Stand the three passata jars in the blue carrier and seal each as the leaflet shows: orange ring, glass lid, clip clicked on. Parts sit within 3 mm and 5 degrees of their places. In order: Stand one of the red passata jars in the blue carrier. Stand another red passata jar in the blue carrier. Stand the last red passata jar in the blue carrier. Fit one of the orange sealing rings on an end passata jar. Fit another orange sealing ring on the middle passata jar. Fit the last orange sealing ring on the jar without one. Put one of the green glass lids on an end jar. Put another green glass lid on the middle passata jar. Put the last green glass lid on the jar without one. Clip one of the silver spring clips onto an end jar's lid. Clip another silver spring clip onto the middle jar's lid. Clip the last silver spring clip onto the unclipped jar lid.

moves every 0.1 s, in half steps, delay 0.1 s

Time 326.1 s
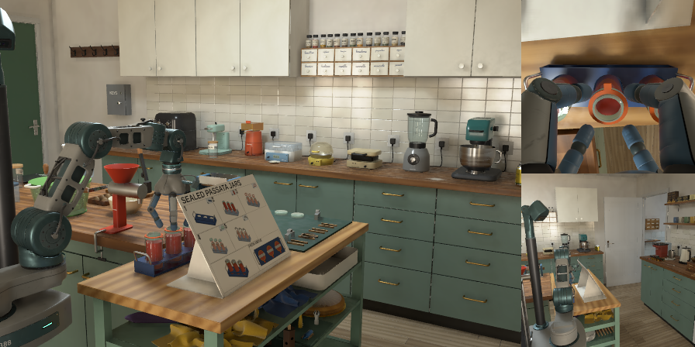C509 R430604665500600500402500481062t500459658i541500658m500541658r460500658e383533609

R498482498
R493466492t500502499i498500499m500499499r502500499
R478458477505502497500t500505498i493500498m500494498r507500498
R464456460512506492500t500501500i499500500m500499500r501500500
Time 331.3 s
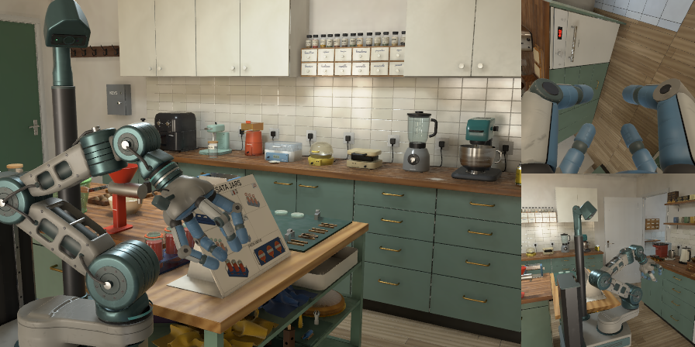C509 R486571491565574484463550578057t500462658i538500657m500538657r463500658e376552519

B568500500
B566500502
B562500503
B558500503
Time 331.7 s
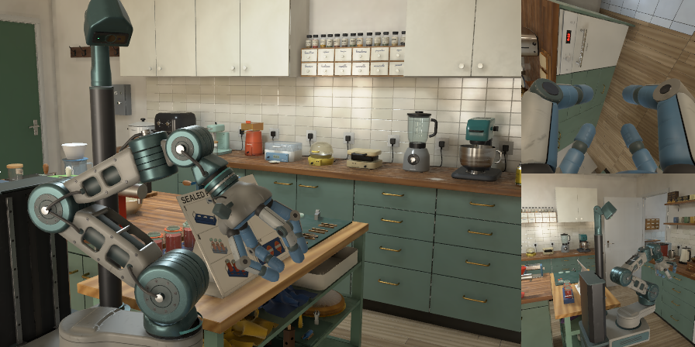C509 R512571476565574484462550578057t500462658i538500657m500538657r463500658e403552504

B554500503
B549500502
B542500502
B535500502
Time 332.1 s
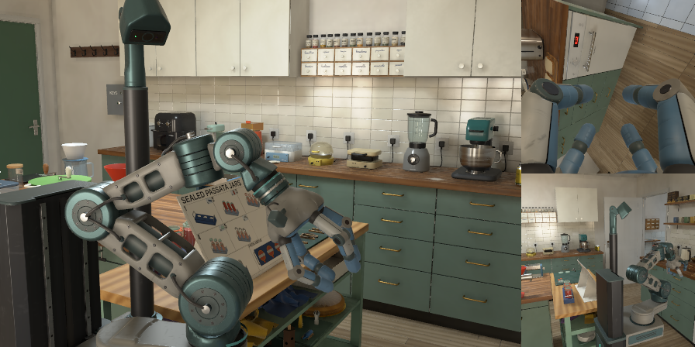C509 R533571466565574484462550578057t500462658i538500657m500538657r463500658e424552492

B529500501
B522500501
B513500501
B505500500
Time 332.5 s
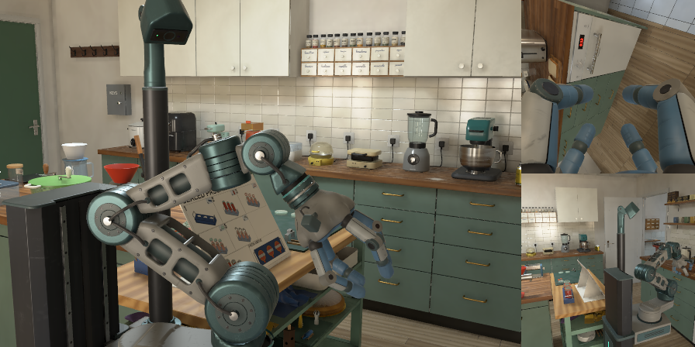C509 R543571461565574485461550578057t500462658i538500657m500538657r463500658e436552486

B503500501
B506500505
B510500511
B515500517
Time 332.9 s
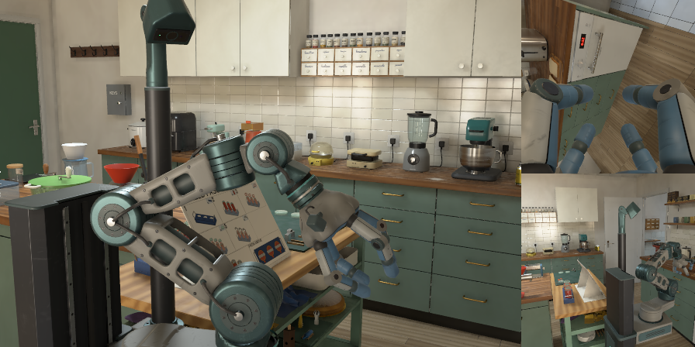C509 R545571461565574485461550577057t500462658i538500657m500538657r463500658e438552485

B519501522
R502500500 B524501526
B528501529
B532501533
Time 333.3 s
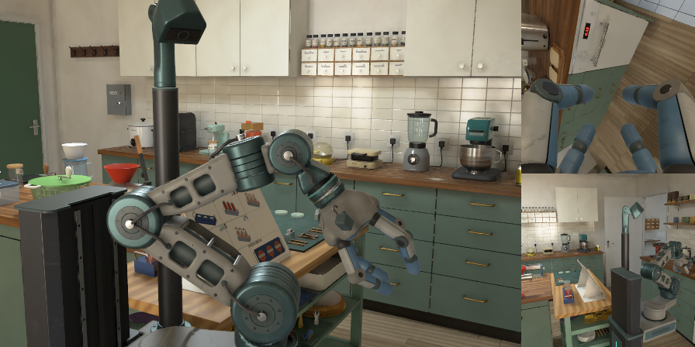C509 R555571465566574490455550574057t500462658i538500657m500538657r463500658e446552481

B536502539
B541502543
B544502545
B548502548
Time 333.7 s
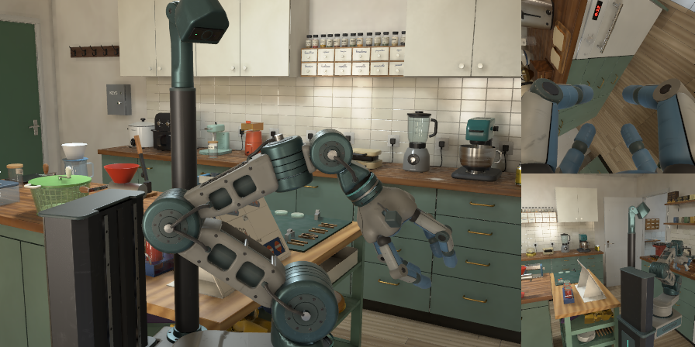C509 R573571473567574498446550568057t500462658i538500657m500538657r463500658e461552475

B551503553
B554503557
B557503560
R500500502 B560504562
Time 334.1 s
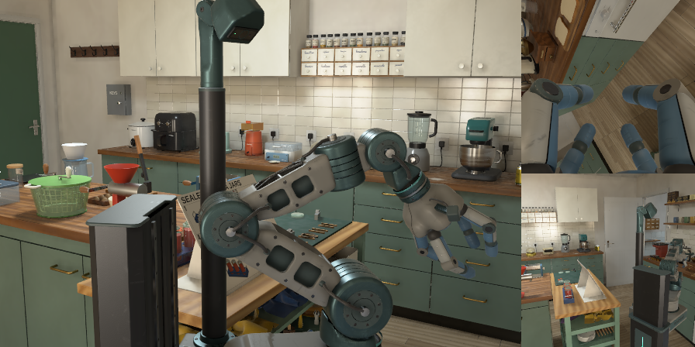C509 R595571486566574510435550558057t500462658i538500657m500538657r463500658e484552470

B563504566
B565504567
B566505569
B568505572
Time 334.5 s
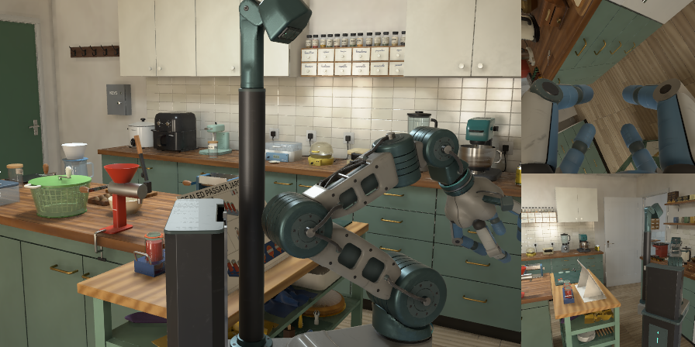C509 R619571509563574523425550543057t500462658i538500657m500538657r463500658e513553470

B570505571
B571505572
R500500500500498500500 B572505575
B572506576
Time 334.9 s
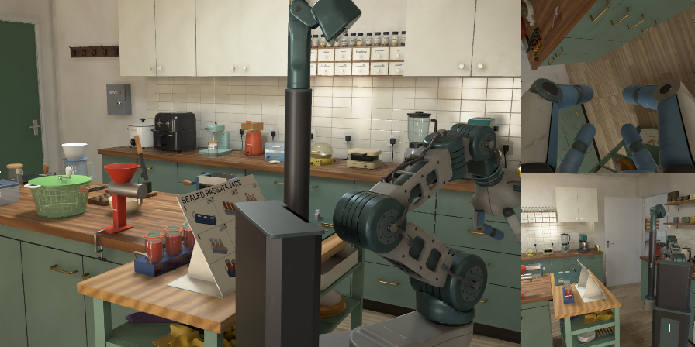C509 R639571538556574537417550525057t500462658i538500657m500538657r463500658e544553476

B573506577
R500500502 B573506575
B572506574
B572506574
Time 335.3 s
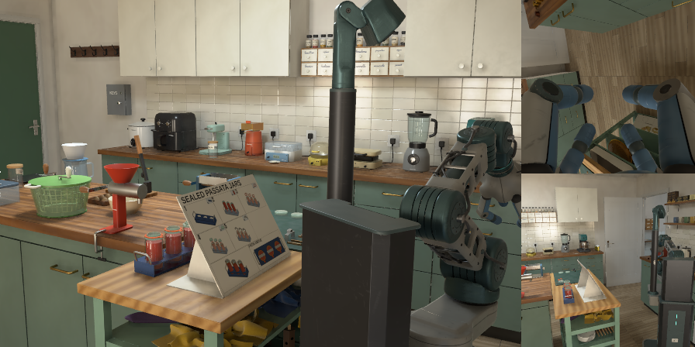C509 R650571568546574549413550506057t500462658i538500657m500538657r463500658e576553489

B572505572
B570505571
B568505572
B567505570
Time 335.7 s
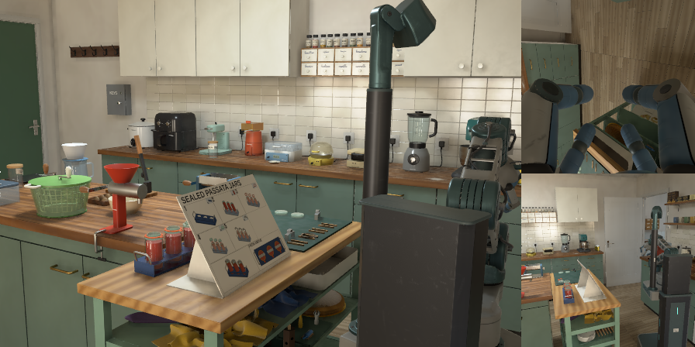C509 R656571604533574558415550485057t500462658i538500657m500538657r463500658e602552509

B566505567
B563505564
B561504561
B558504557
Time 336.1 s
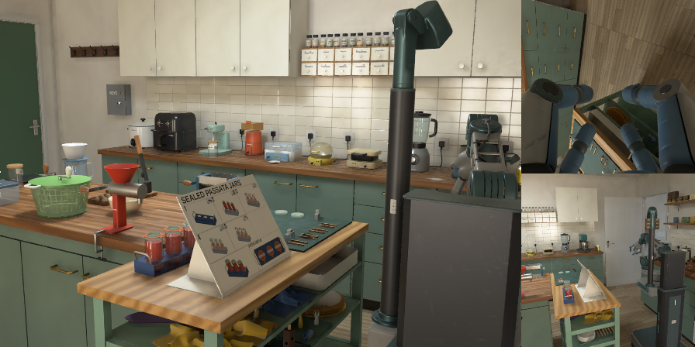C509 R652571642518574564421550465057t500462658i538500657m500538657r463500658e621552533

B555504555
B552503551
B549503546
B545502544
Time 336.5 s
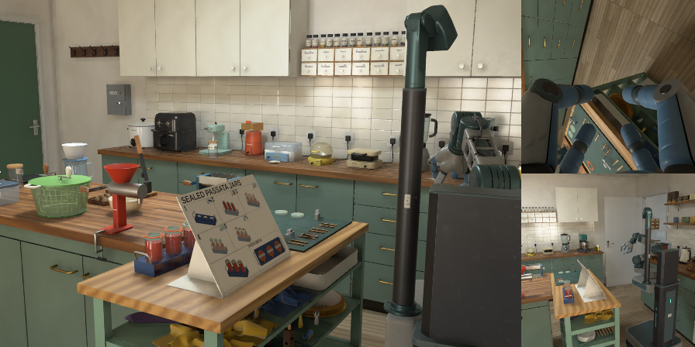C509 R644571668506574567428550451057t500462658i538500657m500538657r463500658e633552557

B542502540
B538502535
B534501531
R500500498 B530501526
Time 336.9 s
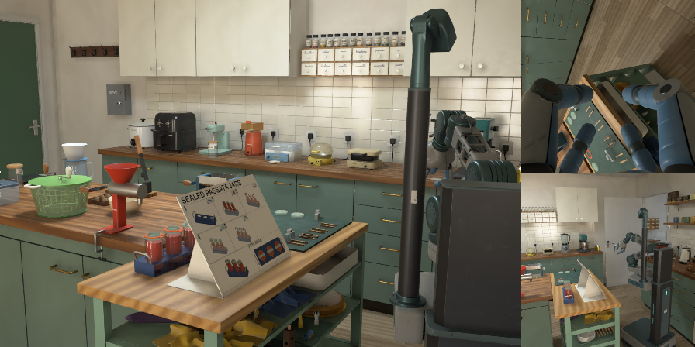C509 R634571687497574567436550442057t500462658i538500657m500538657r463500658e639552576

B526501523
B522501518
R502498500500502500500 B517500513
B512500510
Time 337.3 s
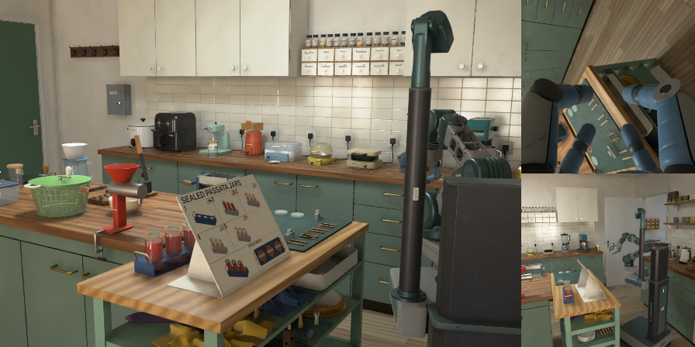C509 R628571698492574566441550437057t500462658i538500657m500538657r463500658e642553588

R500500498 B508500508
hold
hold
hold
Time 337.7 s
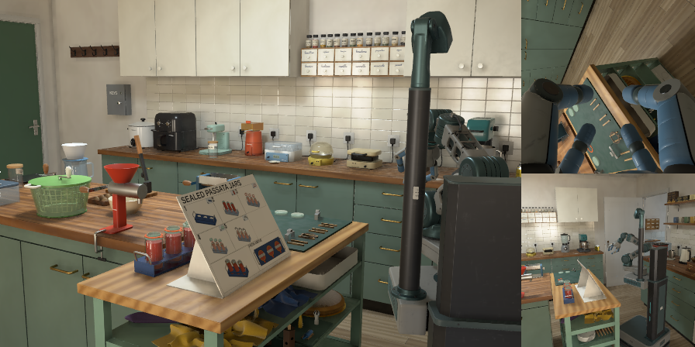C509 R627571700492574566441550437057t500462658i538500657m500538657r463500658e642552592

hold
hold
hold
hold
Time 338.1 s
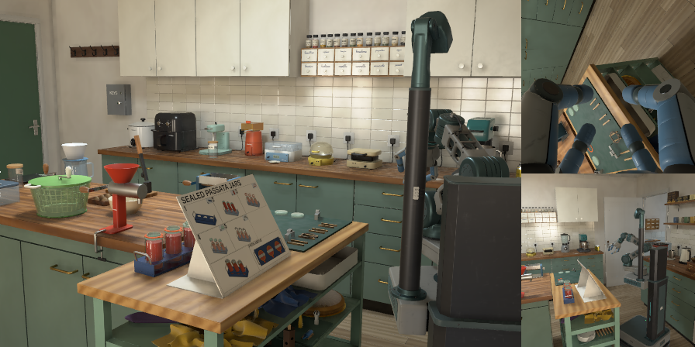C509 R627571700491574566441550436057t500462658i538500657m500538657r463500658e642552592

hold
B500500502
B502500513
B504500532
